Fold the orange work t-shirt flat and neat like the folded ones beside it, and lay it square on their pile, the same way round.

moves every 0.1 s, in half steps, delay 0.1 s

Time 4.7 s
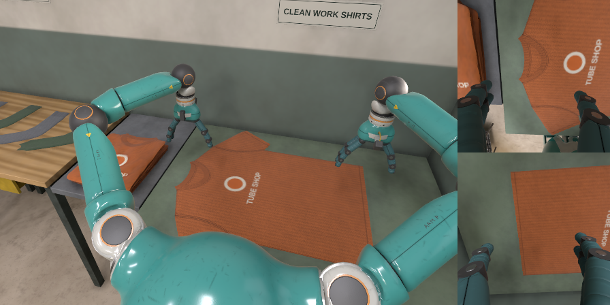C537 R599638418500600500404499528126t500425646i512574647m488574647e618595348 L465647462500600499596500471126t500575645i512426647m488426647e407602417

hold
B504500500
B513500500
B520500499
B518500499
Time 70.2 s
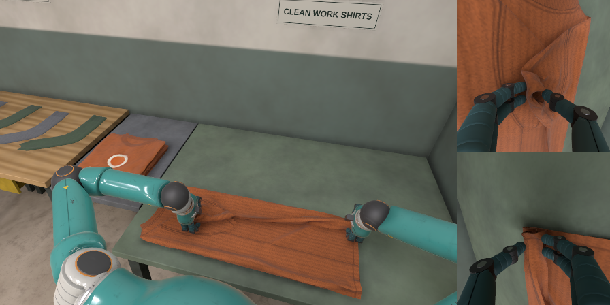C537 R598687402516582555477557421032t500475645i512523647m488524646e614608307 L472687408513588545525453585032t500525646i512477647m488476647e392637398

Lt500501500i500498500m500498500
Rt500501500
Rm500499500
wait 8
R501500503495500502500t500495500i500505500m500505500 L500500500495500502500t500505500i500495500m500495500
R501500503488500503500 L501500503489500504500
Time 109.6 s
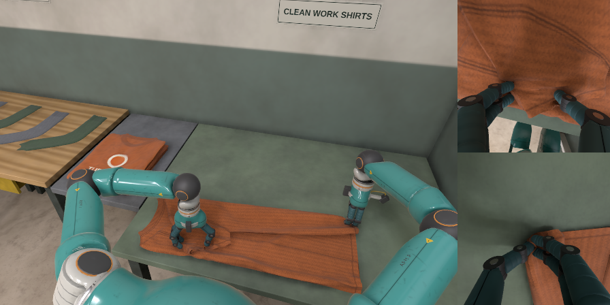C537 R599692412498600493472493404000t500492646i512504646m488504647e607620342 L472691388500600500600500496064t500541645i512460646m488460647e399643401

Lt500495500i500505500m500505500
Lt500490499i500510499m500508499
Lt500488498i500511499m500510499
Lt500492499i500509500
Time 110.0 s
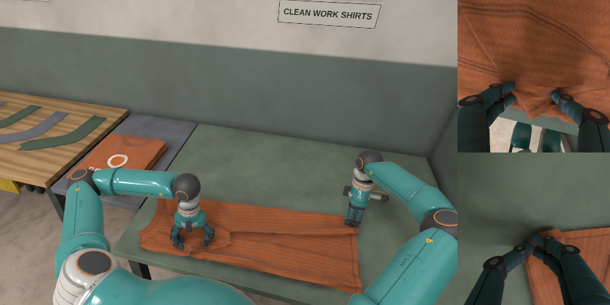C537 R599692412498600493472493404000t500492646i512504646m488504647e607620342 L472691388500600500600500496052t500534645i512465646m488465646e399643401

Li500506500m500505500
hold
Lt500499501
Lt500500501
Li500501501
hold
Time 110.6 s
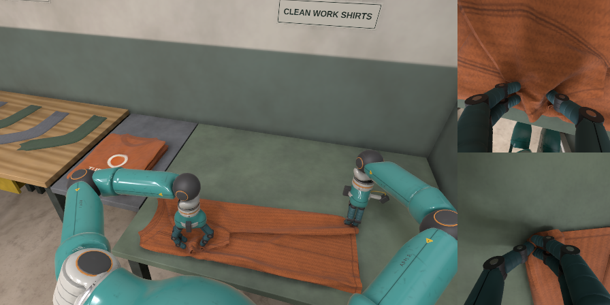C537 R599692412498600493472493404000t500492646i512504646m488504647e607620342 L472691388500600500600500496040t500529645i512472646m488472646e399643401

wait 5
Lm500500501
hold
hold
Lm500501500
hold
hold
Lt500501500i500499500m500499500
Lt500507500i500493500m500493500
L500502500t500513500i500487500m500487500
Lt500514500i500486500m500486500
Li500487500
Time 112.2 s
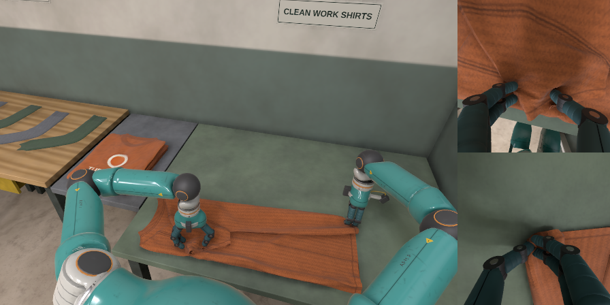C537 R599692412498600493472493404000t500492646i512504646m488504647e607620342 L472692388500600500600500496056t500537645i512465647m488464647e399643401

Li500490500
Lt500503501i500492500
hold
Lt500502500
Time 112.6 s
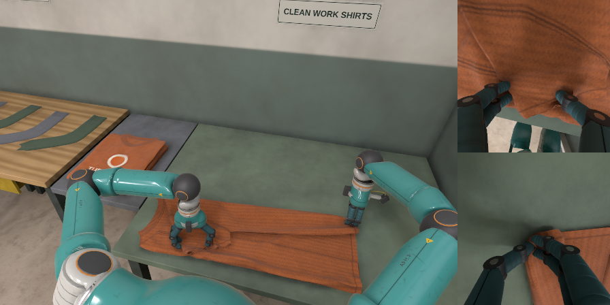C537 R599692412498600493472493404000t500492646i512504646m488504647e607620342 L472692388500600500600500496071t500544645i512455647m488457647e399643401

Lt500502500
Li500499500
hold
Li500500499
Lt500500499i500499500m500501500
Lt500496500i500503500m500504500
Lt500492499i500506500m500507499
Lt500493500m500505500
Lm500504500
Lt500497500i500504500m500503500
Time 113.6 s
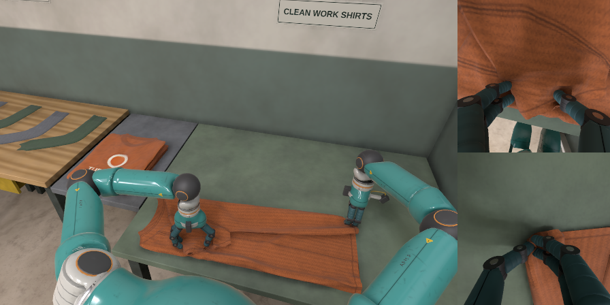C537 R599692412498600493472493404000t500492646i512504646m488504647e607620342 L472692388500600500600500496062t500539645i512458646m488462646e399643401

hold
Lm500502500
Li500502500m500502500
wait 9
R501500503 L500494500
R502498505 L502486501t500502500i500499500m500498500
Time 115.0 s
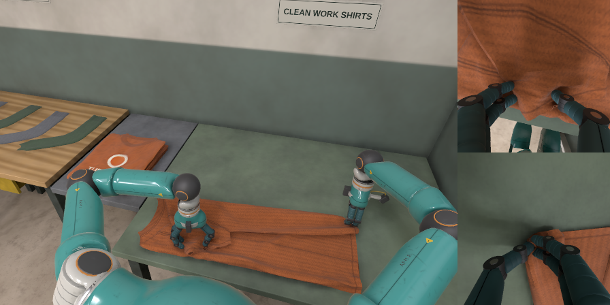C537 R599692412498600493472493404000t500492646i512504646m488504647e607620342 L472692388500600500600500496056t500537645i512461646m488466646e399643401

R501496507 L502478501498500499500t500509501i500493501m500490501
R501496507 L502476501t500515500i500488500m500484500
R501498507 L500476504t500514500i500488500m500485500
R500498504 L499476508500502500500
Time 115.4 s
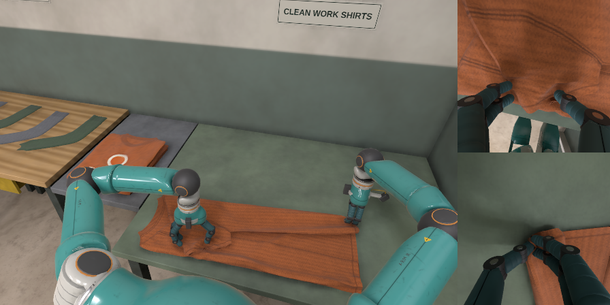C537 R600691413498600493472493404000t500493645i512504646m488504647e606620343 L472687389500600500600500496071t500544646i512456647m488458647e399641401

L496478514500504500500m500495500
R501498503 L495480517500504500500
L493480521500504500500e491482496
L493482525500504500500
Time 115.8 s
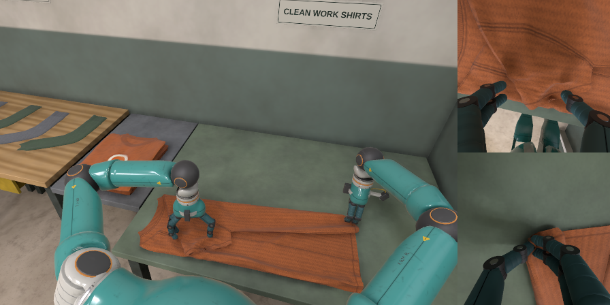C537 R600691413498600493472493404000t500493645i512504646m488504647e606621344 L471683391500600499600500494087t500553645i512448647m488448647e398639401

L494488524
L495492517500502500500
L496494509
L498498504
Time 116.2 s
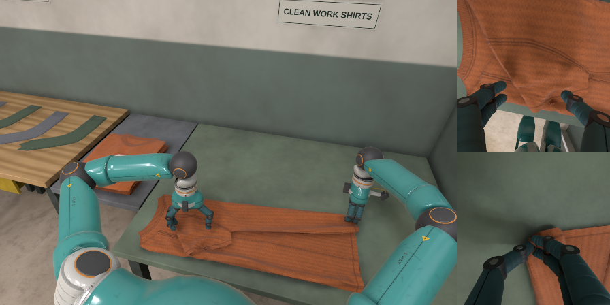C537 R600691414498600493472493404000t500493645i512504646m488504647e606620344 L470680396500600499600500492088t500553645i512448647m488448647e396636400

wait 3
Rt500527482i500481489m500478487
Rt500509493i500498496m500495495
Rt500488499i500515500m500514499
Rt500482500i500520501m500520500
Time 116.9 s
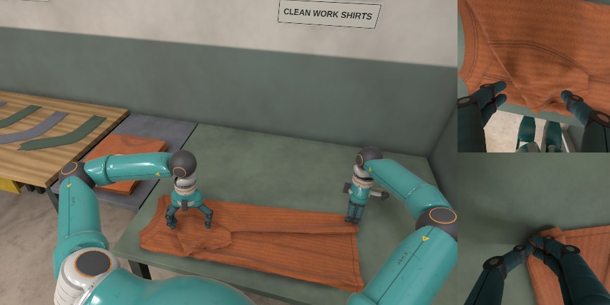C537 R600691414498600493472493404000t500492645i512504645m488505647e606620344 L470679396500600499600500491088t500553645i512448647m488448647e396636400

Rt500480502i500521502m500521501
Rt500489501i500512501m500512501
Rt500497500i500504500m500504500
hold
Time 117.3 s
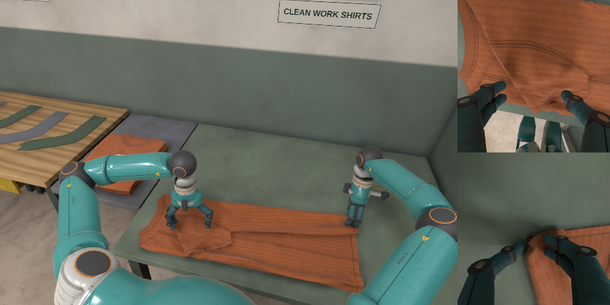C537 R600691414498600494472493404031t500475645i512523646m488523647e606620344 L470679396500600499600500491088t500553645i512448647m488448647e396636400

Ri500499500
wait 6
R500486500 L494498513500502500500
R499468502501500498500 L489496526
R499456502503502499500 L486496533501504503500
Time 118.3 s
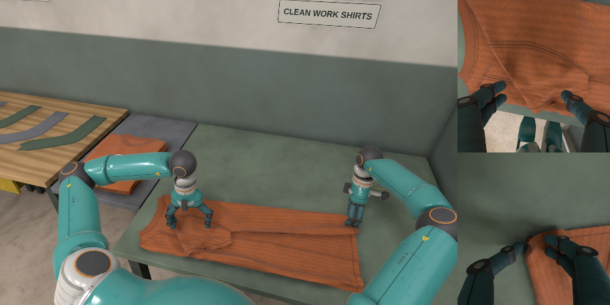C537 R600690414498600493472493404034t500474645i512525646m488525647e606620344 L470679397500600499600500491088t500553645i512448647m488448647e396636400

R500456500503504499500 L485496535501506503500
R502458501 L487496534500506500500
R499462502503504499500 L489498535500504500500
R496472500503510497500 L491500531500504500500
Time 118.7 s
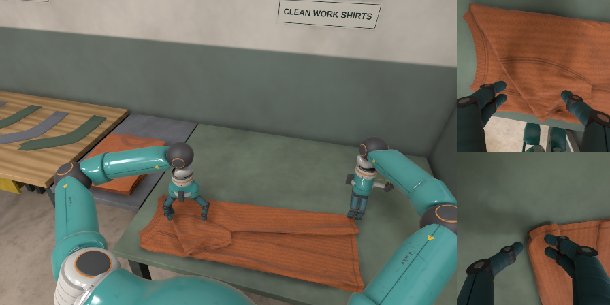C537 R600681414499600495470495405034t500474645i512525646m488525647e605616342 L466678404499600500599501488088t500553645i512448647m488448647e394635399

R491482496503514499500 L492500527
R478486495504518500500 L495500526502502501500
R466488494504522500500 L497502527502502501500
R448488488504524500500 L498502525500504500500
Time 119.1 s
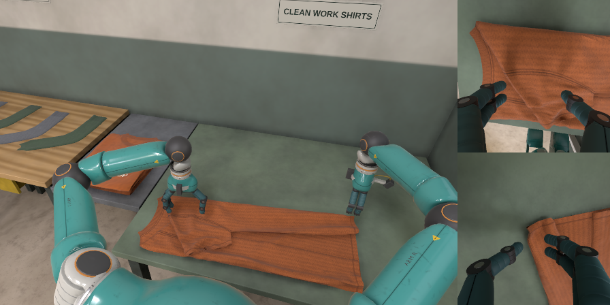C537 R597675413499600498461498408034t500474645i512525646m488525647e606613340 L465678412499600500599501485088t500553645i512448647m488448647e393636399

R435488485504524500500 L497502527
R422490483504524500500e495480496 L498502525500502500500
R410490480504526500500e490478502 L499502523502502501500
R400492478504526500500e486478507 L497502521502502501500
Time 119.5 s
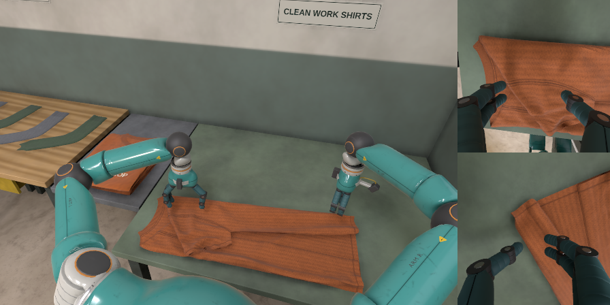C537 R584673410500600502445501417034t500474645i512525646m488525647e606610338 L464679417499600499599500483088t500553645i512448647m488448647e394636399

R396492479504526500500e481478514 L498504519500504500500
R397494477504526502500e476480520 L500504515
R398496479504526502500 L501502513501502498500
R401498481504526500500 L500502509
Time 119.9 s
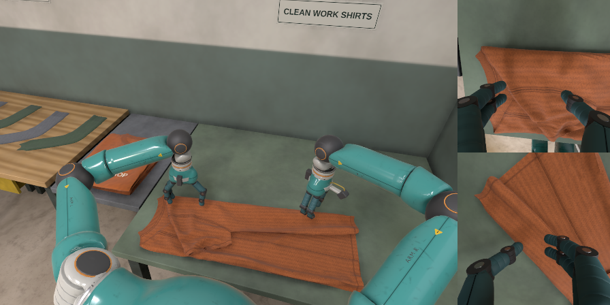C537 R564671406501600505431504428034t500474645i512525646m488525647e602605341 L464679421499600500598501481088t500553645i512448647m488448647e395636400

R407498483504526500500 L499502506500502500500
R413500484504526502500 L498504504
R418500484503524503500e458480527 L499502502500502500500
R421500485503522503500 L500502500
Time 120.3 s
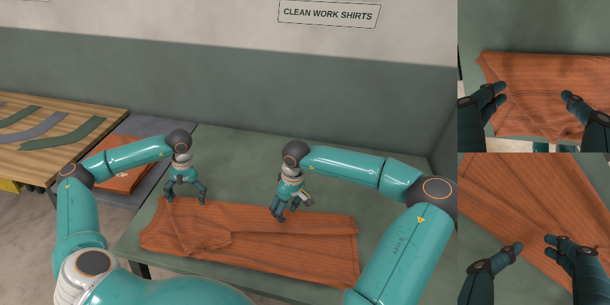C537 R540671401503600508417507445034t500474645i512525646m488525647e594602348 L464680423500600499598500479088t500553645i512448647m488448647e395637400

R419502484504522502500
R419502486504522502500 L500502500
R419502484503522503500
R421504485503522503500 L500502500
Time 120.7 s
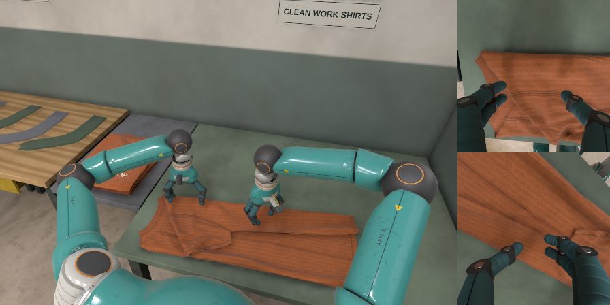C537 R522671398503599510409507460034t500474645i512525646m488525647e583598354 L464680423500600500598500479088t500553645i512448647m488448647e395637400

R419506486503522503500
R419504486505522504500 L500502500
R419504486505522502500e430484520 L500502500
R420506489504522502500e427488518 L500502500
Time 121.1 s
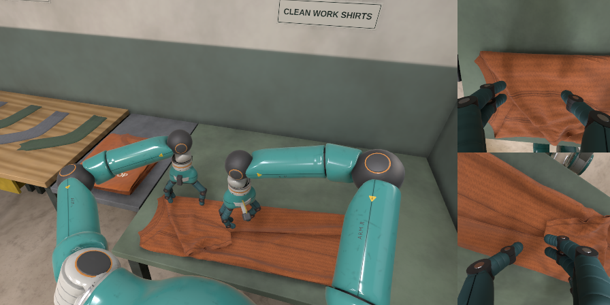C537 R505672395503599512403506476034t500474645i512525646m488525647e570596360 L464681423500600500598500479088t500553645i512448647m488448647e395637400

R420508489503522503500e426492516 L500502500
R419508491503522503500 L500504500
R421506492503520503500e421492507
R421508492503520503500e402464485 L500502500
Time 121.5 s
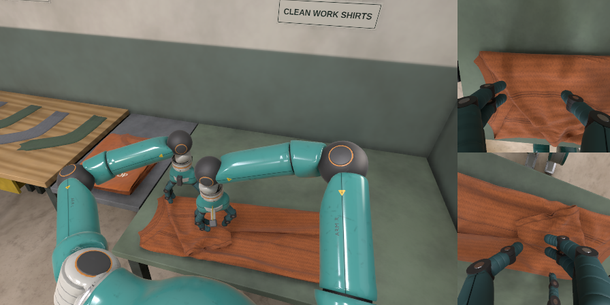C537 R487674392504599514400505493034t500474645i512525646m488525647e553593364 L464681423500600500598500479088t500553645i512448647m488448647e395638400

R425508496504520502500e382440460 L500502500
R428508499504518502500e385452454
R434510502504516502500e401476461 L500504500
R440512502504512502500e419494471 L500504500
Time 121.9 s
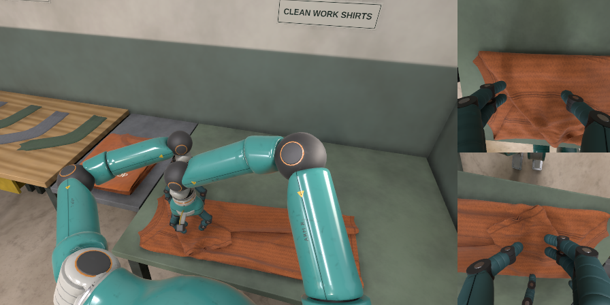C537 R472675391505599515400504507034t500474645i512525646m488525647e529584357 L464682423500600500598500479088t500553645i512448647m488448647e395638400

R444514504504508502500e431506479 L500504500
R446516503504506502500e440512483
R453516503504506502500e448514484 L500502500
R457516503502506501500e454516486 L500504500
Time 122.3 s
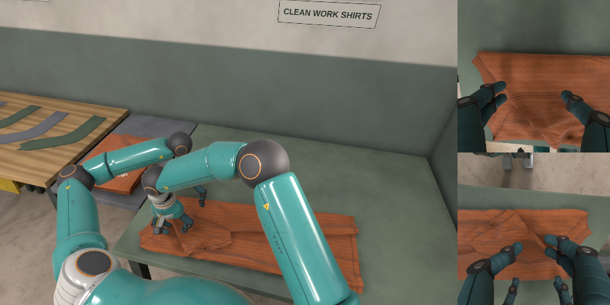C537 R457679392505598518401503516034t500474645i512525646m488525647e513585352 L464682423500600500598500479088t500553645i512448647m488448647e395638400

R463514504502504501500e461518489
R468512503502504501500e468518493 L500502500
R472510503e474518495
hold
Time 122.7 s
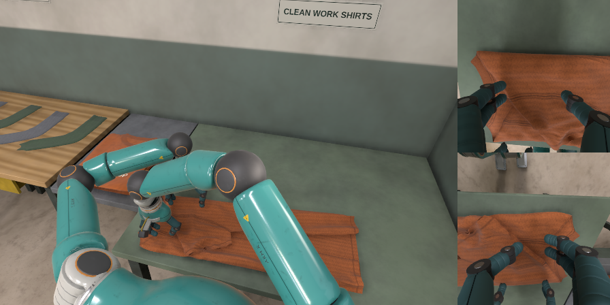C537 R449682393506598519402502520034t500474645i512525646m488525647e503589350 L464683423500600500598500479088t500553645i512448647m488448647e394638400

R496502500 L500502500
hold
hold
R502510501499502502500 L503508499
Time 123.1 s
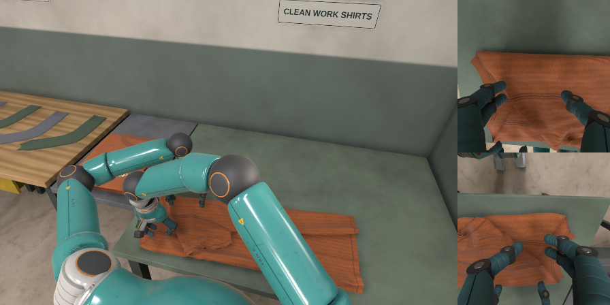C537 R447682393506598519402502520034t500474645i512525646m488525647e501591349 L464683423500600500598500479088t500553645i512448647m488448647e394638399

R506518501497502503500 L504518500
R508524501493500501500 L504524500501500498500
R508524501492500503500 L504524500
R506524501492502503500 L504522500
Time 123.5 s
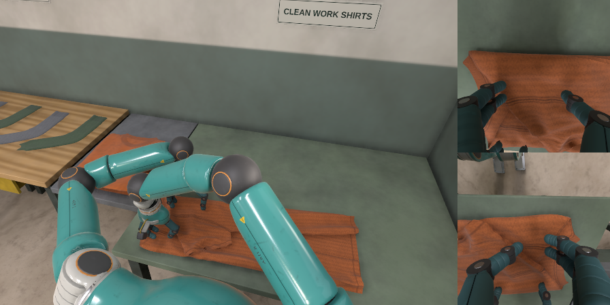C537 R448686393505599516402501521034t500474645i512525646m488525647e502593351 L465686423500600500598500479088t500553645i512448647m488448647e395640399

R505520502495502502500 L504520500
R504512502 L502512501501500498500
hold
hold
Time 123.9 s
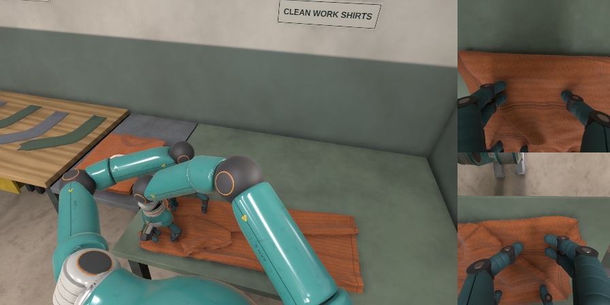C537 R449690393503599512402500522034t500474645i512525646m488525647e503595354 L465690423501600500598499479088t500553645i512448647m488448647e394642399

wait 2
R500502500
R500504500
R500506500
R500506500
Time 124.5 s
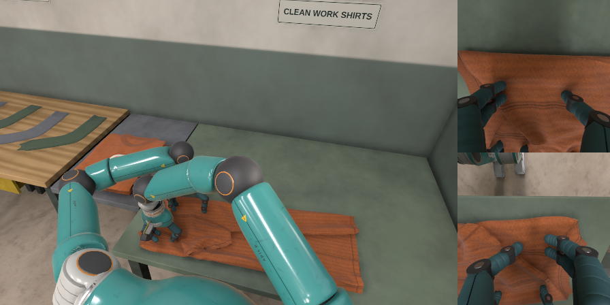C537 R449690393503599513402500522034t500474645i512525646m488525647e503595354 L465690423501600500598499479088t500553645i512448647m488448647e394642399

R500506500
R502506501
R502506501
R499506502
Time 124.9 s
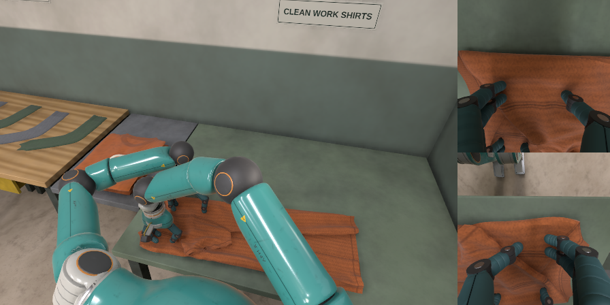C537 R449691393503599513402500522034t500474645i512525646m488525647e503596354 L465690423501600500598499479088t500553645i512448647m488448647e394642399

R499506502
R502506501
Ri500501501
hold
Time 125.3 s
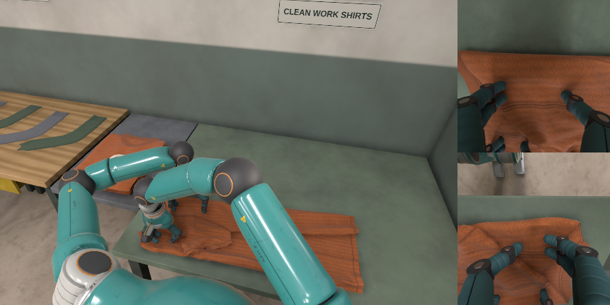C537 R449692394503599513402500522033t500474645i512524646m488525646e503596355 L465690423501600500598499479088t500553645i512448647m488448647e394642399

Rt500500501
hold
Ri500501502
hold
Ri500502502
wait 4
Ri500503501 L500502500
L500504500
hold
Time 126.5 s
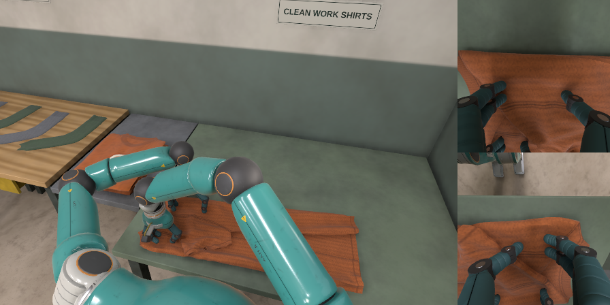C537 R449692394502599513402500522033t500475646i512524647m488525646e503596355 L465690423501600500598499479088t500553645i512448647m488448647e394642399

L501504503
R500506500t500500499
Ri500503501 L500504500
hold
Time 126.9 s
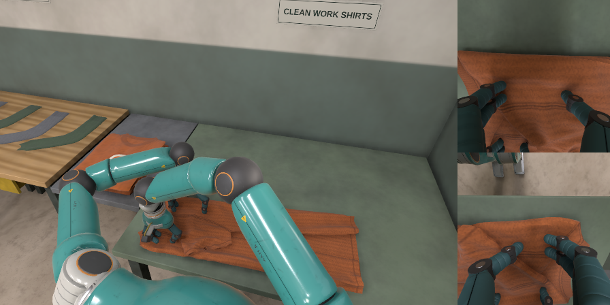C537 R449692394502599513402500522033t500475646i512524647m488525646e503596355 L466691423501600500598499479088t500553645i512448647m488448647e394642399

Rt500499500
Ri500504501 L500502504
L501504512
L503504514
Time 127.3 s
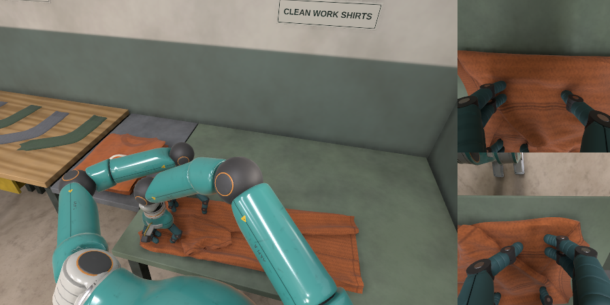C537 R449692394503599513402500522033t500474645i512524647m488525646e503596355 L466691423501600500598499479088t500553645i512448647m488448647e394643399

L504504517
L504504517
L504502517
Rt500500501i500504501 L504502517
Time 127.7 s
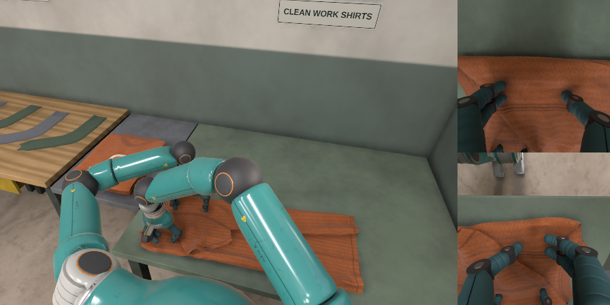C537 R449692394503599513402500522034t500474645i512524646m488525646e503596355 L466692426501600500598499479088t500553645i512448647m488448647e396643400

L503502519
L504502517
L502502516
L501502513i500499500
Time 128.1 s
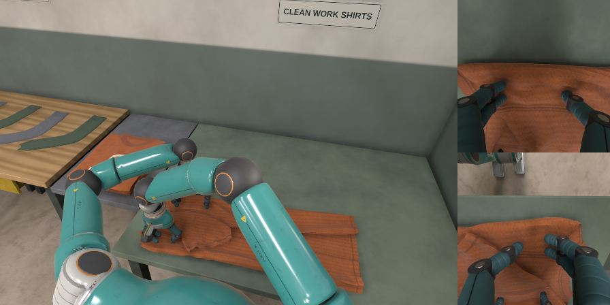C537 R449692394503599513402500522033t500474646i512524646m488525646e503596355 L467692430501600500598499479088t500553645i512448647m488448647e398643401

Lt500501500m500500499
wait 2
Ri500504502
hold
L502502505
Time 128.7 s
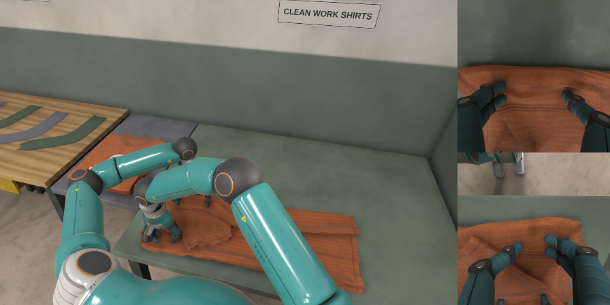C537 R449692394503599513402500522033t500474646i512524646m488525646e503596355 L467692431501600500598499479089t500554645i512448647m488448646e399643401

Rt500500499 L501502512t500500501m500500501
L502502516
L504502517t500499500
L504502517t500499500
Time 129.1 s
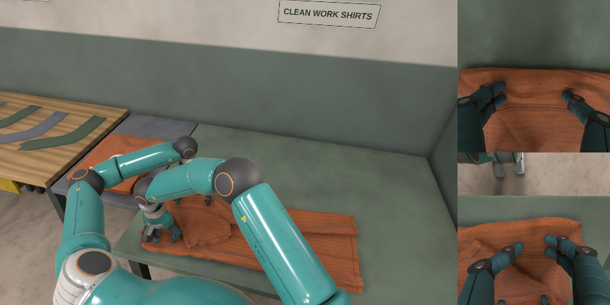C537 R449692394503599513402500522033t500475645i512524647m488525646e503596355 L468692433501600500598499479089t500554646i512448647m488448646e400643402

L503504519
L501502518
L501502518
L503502519t500499500
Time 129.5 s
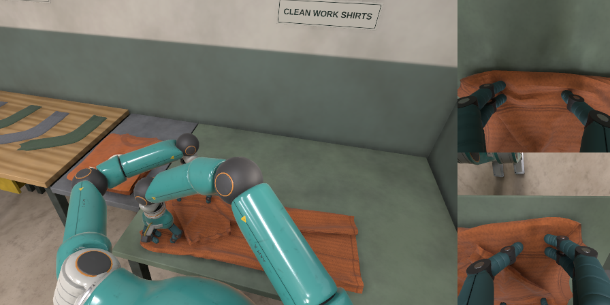C537 R449692394503599513402500522033t500474645i512524647m488525646e503596354 L468692437502600500598498479089t500554646i512448647m488448647e402643402

Rt500500501 L503502519
L504502517
L502502516
L501502513500500500500i500501500
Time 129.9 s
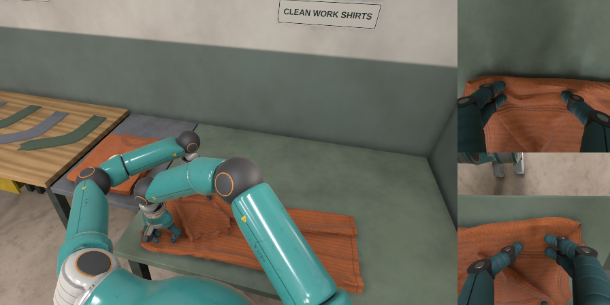C537 R449692394503599513402500522033t500474646i512524647m488525646e503596355 L469692440501600500598499479088t500553646i512447646m488448647e404643403

hold
Rt500499500
Ri500505501
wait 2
L500502504i500500501
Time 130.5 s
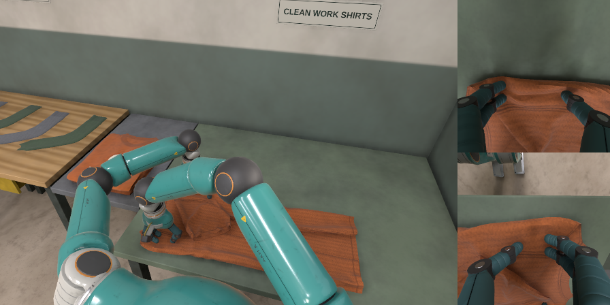C537 R449692394503599513402500522034t500474646i512525647m488525646e503596355 L469692442501600500598499479088t500553646i512448646m488448647e405643404

L501502507
Ri500504501 L502502510m500499500
L501502512t500500499
hold
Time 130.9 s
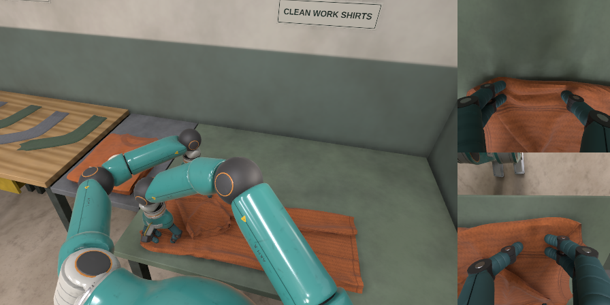C537 R449692394503599513402500522034t500474646i512525646m488525646e503596355 L469692443501600500598499479088t500553646i512448647m488448647e406643404

Li500500499
Lt500501500
R500506500i500504502
hold
Rt500498500i500506502m500502500 Lt500498501i500503500m500502500
R499496497 L499490502t500489501i500511500m500510500
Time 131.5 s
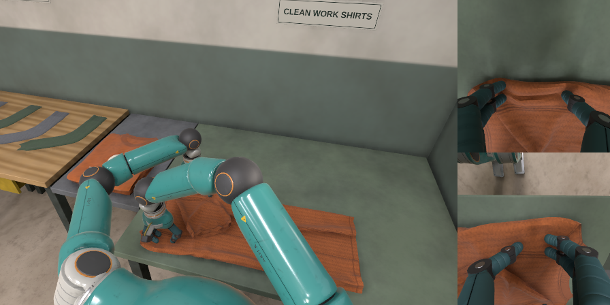C537 R449692394503599513402500522034t500474646i512525647m488525646e503596355 L469692444501600500598499479089t500553645i512448646m488448647e406643404

R500480496498498499500t500497499i500507501 L501476503t500488500i500513500m500512500
R500464496496498498500t500499500 L502462501499500502500i500512500m500512500
R502452496i500500499 L503452499t500495500i500512500m500512500
R510448498498500499500i500496499 L505450498t500497500i500512500m500512500
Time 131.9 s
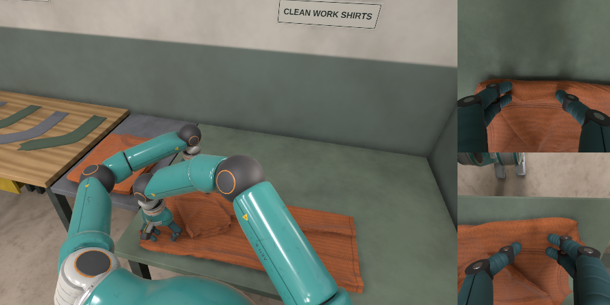C537 R449688393503599511402501521040t500472645i512531648m488527647e504594354 L469687444501600500598499479067t500543645i512459646m488458647e407641404

R520450498498500499500 L506452496t500494500i500511500m500512500e509468504
R531456498496500500500 L511454496t500489500i500505500m500505500e506462501
R540460498 L515458496t500488500i500504500m500505500e514466504
R542468499497500501500 L518466495t500490498i500508498m500509498e513474501
